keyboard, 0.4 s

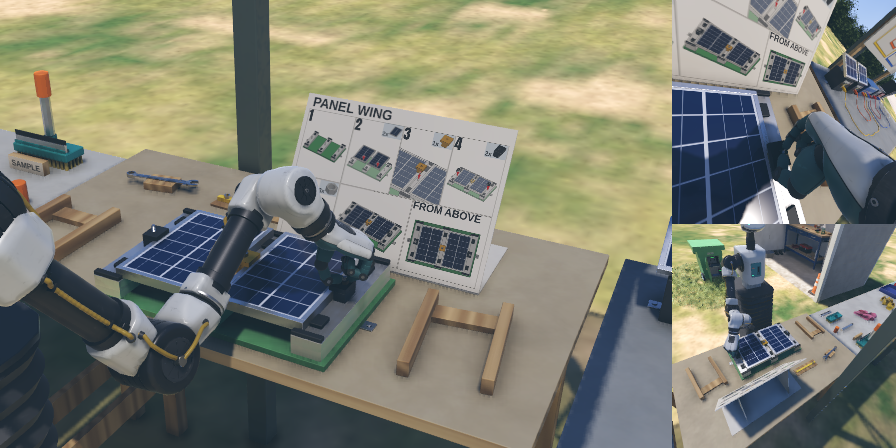R 29 740 1184, -1 100 0, 93 1 38, 1, tips 18 35 105, 18 59 108, 7 44 64, -10 41 57, -21 41 52. Base. Camera 811, 1 47 88, 100 -2 0

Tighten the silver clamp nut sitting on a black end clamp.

> a1 r2 e26 x1 thumb 0 -4 2 index -1 8 4 middle 0 0 1
